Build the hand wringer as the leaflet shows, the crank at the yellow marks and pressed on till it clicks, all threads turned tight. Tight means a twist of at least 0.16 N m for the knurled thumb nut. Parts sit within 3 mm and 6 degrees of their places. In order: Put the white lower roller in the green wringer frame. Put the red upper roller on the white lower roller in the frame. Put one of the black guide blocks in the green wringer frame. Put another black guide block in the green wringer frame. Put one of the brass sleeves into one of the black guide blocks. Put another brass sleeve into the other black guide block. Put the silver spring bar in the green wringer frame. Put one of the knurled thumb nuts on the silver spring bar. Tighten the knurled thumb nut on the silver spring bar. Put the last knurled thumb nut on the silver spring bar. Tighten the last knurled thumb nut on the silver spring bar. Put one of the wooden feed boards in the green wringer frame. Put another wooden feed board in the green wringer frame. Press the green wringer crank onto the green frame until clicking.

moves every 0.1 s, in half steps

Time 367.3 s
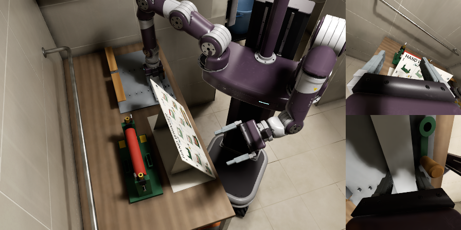C553 R464789525500600500595500530058e469662523 L530707373407531479468466589094e600626409

hold
R502490500
R502476500
R502456500
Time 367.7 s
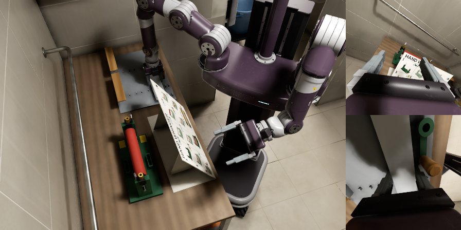C553 R464786525500600500595500530058e470661522 L530707373408532479468466589094e600626409

R502438500
R500426498
R496426498
R492428500
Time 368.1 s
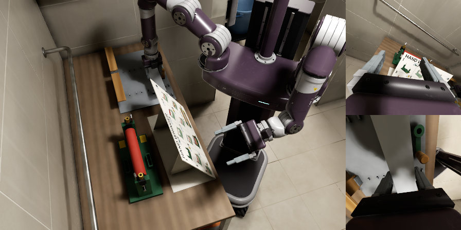C553 R464773524500600500595500530058e474648519 L530707373407531479468466589094e600626409

R492426500
R486418498
R480410494
R468406490
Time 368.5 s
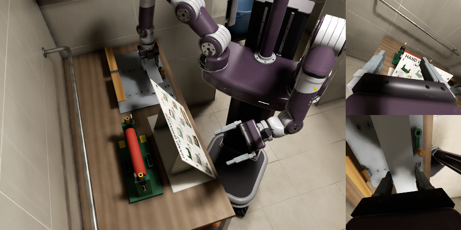C553 R460756523500600499595500530058e481635514 L530707373407531479468466589094e600626409

R454404488
R436410484502500500500
R422422480
R410440476
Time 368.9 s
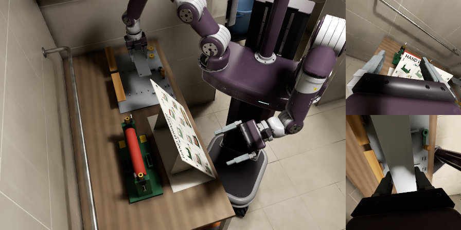C553 R446739519501600499595500530058e485627505 L530707373407531479468466589094e600626409

R400458474502500502500
R400472466
R408480454
R432484438502500504500
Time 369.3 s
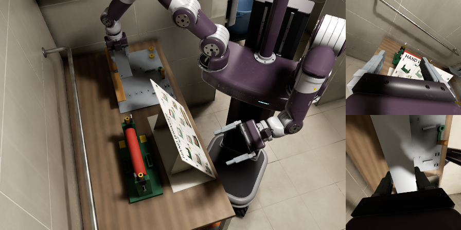C553 R426735510501600499595499530058e477631499 L530707373408532479468466589094e600626409

R462484420
R492484406
R516484396
R530486394
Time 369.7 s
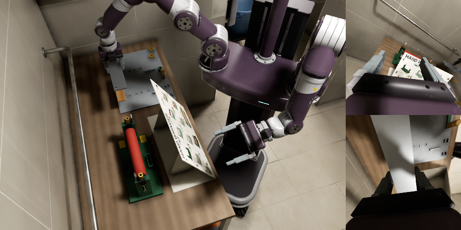C553 R425733490500600500596500530058e477630489 L530707372408532479468466589094e600626409

R534486394500498500500
R534486394
R534486394
R534486394500500502500
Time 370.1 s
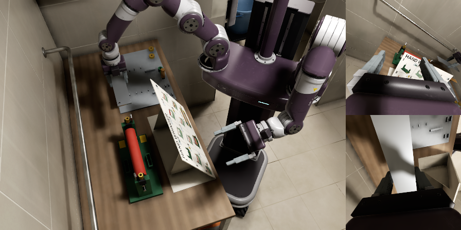C553 R432732467500600500595500530058e481626477 L530707372408532479468466589094e600626409

R536486394
R536486394
R534486394
R534486392
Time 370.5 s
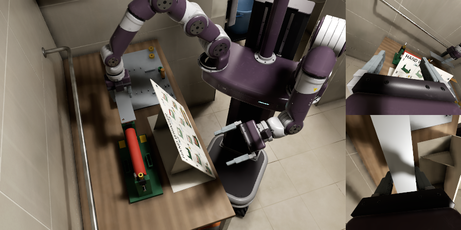C553 R439730445500600501596500530058e485625465 L530707372408532479468466589094e600626409

R534486392
R536486392
R536484392
R534486394
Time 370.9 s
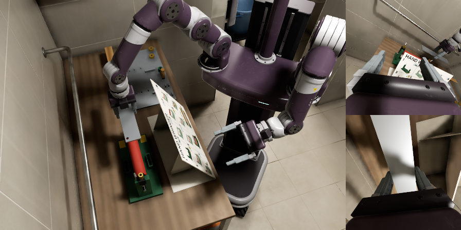C553 R446729422500600501596500530058e489626454 L530707372408532479468466589094e600626409

R534486394498500502500
R532488402
R528492418
R522500438
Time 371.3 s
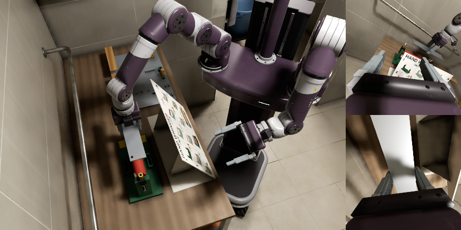C553 R453728403500600500596500530058e492629444 L530707372408532479468466589094e600626409

R514508456
R510520470
R508530482
R506534490
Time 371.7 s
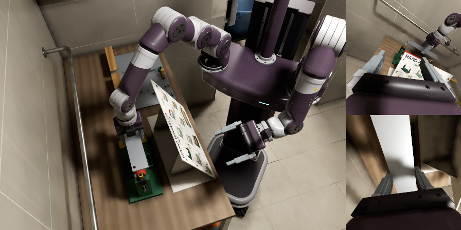C553 R454734397500600499595500530058e491634438 L530707372408532479468466589094e600626409

R504530498
R502518500
R504504502
hold
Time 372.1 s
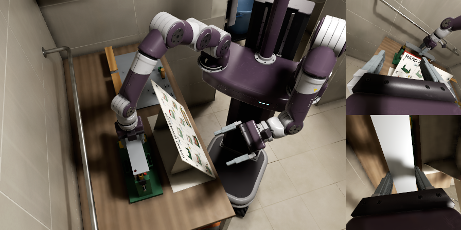C553 R454739397500600499596500530058e490637437 L530707372408532479468466589094e600626409

hold
R502492502
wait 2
R504492504
hold
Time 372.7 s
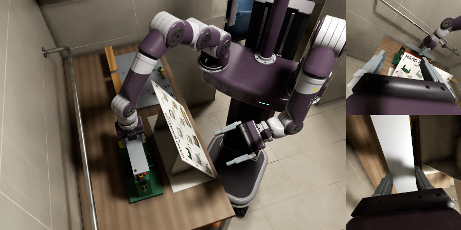C553 R454739397500600499596500530058e490636437 L530707372408532479468466589094e600626409

hold
hold
R500492498
R500492494
R500492492500502500500
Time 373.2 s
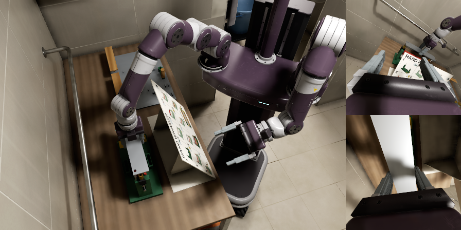C553 R454739396500600500596500530058e490637436 L530707372408532479468466589094e600626409

R502492492498502500500
R502492496
R502494500
R502498502
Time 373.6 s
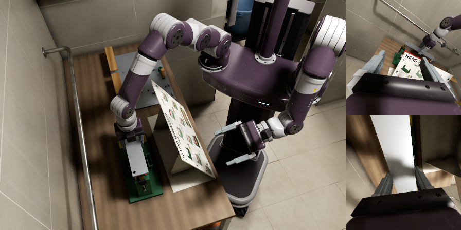C553 R454739395500600499596500529058e490637436 L530707372408532479468466589094e600626409

R502500502
R504504502
R504508502
R504512502
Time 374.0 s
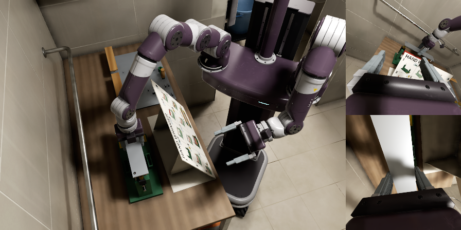C553 R454741395500600498596500529058e489639435 L530707372408532479468466589094e600626409

R502514502
R502514502
R504512502
R504506502
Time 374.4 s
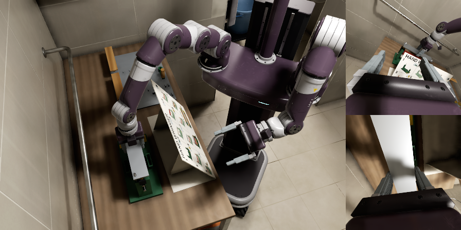C553 R454746395500600498596500529058e488641434 L530707372408532479468466589094e600626409

hold
hold
hold
hold
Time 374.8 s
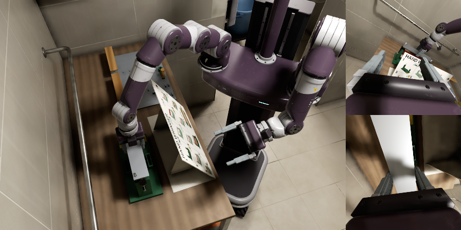C553 R454746395500600498596500529058e488641434 L530707372408532479468466589094e600626409

hold
hold
R504500502500500500510
hold
hold
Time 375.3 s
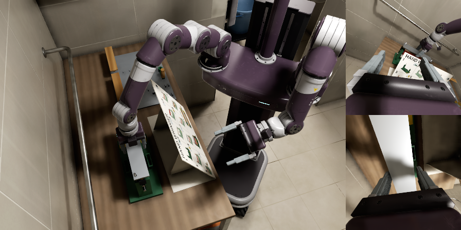C553 R454746395500600498596500529068e488641434 L530707372407531479468466589094e600626409

hold
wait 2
R502484502
R502470502
R502456502
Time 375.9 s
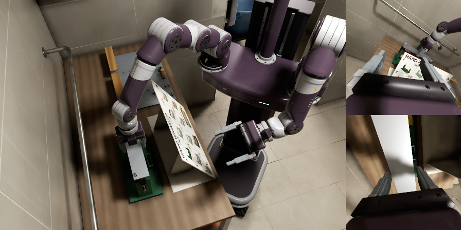C553 R454744395500600498596500529068e488640435 L530707372407531479468466589094e600626409

R502450502
R500448502
R500450504
R500460512
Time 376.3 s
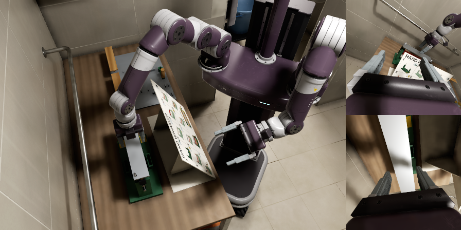C553 R454734396500600498596500529068e491634438 L530707372407531479468466589094e600626409

R498476526
R494494550502502500500
R490506574502504500500
R488512596
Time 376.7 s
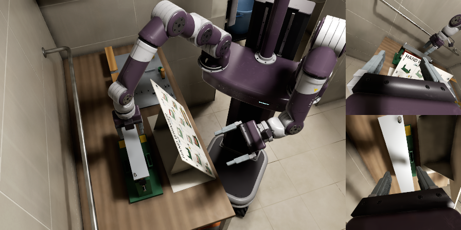C553 R452732405500600498596500528068e491630443 L530707372407531479468466589094e600626409

R488516608500504498500
R488516614500504498500
R490516614502504500500
R492516612502504500500
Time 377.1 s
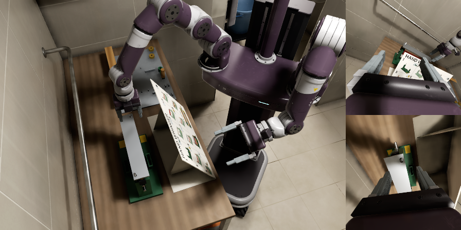C553 R449735428501600498597500525068e488627455 L530707372407531479468466589094e600626409

R492518612502504500500
R494518614502506500500
R496516614
R498518614502504500500
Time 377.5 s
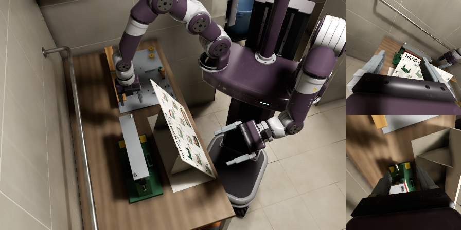C553 R447739452501600498598500521068e484625466 L530707372407531479468466589094e600626409

R498518614502504500500
R500516614502504500500
R504516614502504502500
R506516614502504502500
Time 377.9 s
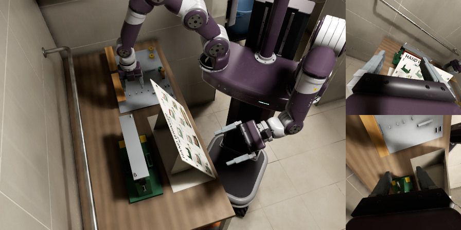C553 R446743476500600498598500518068e481626480 L530707372407531479468466589094e599626409

R506518612502504500500
R506518614502506500500
R508516614
R512516614502504500500
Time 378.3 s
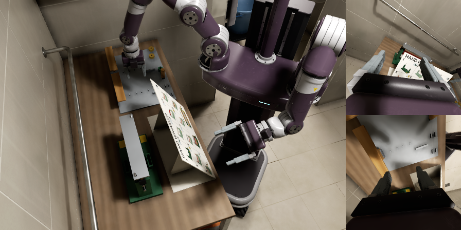C553 R446747496500600498599500515068e480629495 L530707373407531479468466589094e599626409

R512516612502504500500
R514516614502506500500
R516516614
R516516614504504500500
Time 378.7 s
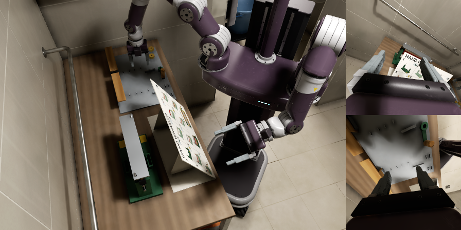C553 R449751523500600498599500512068e481634510 L530707373407531479468466589094e600626409

R518516612504504500500
R520516612502504500500
R522516612502504500500
R522516612504504500500
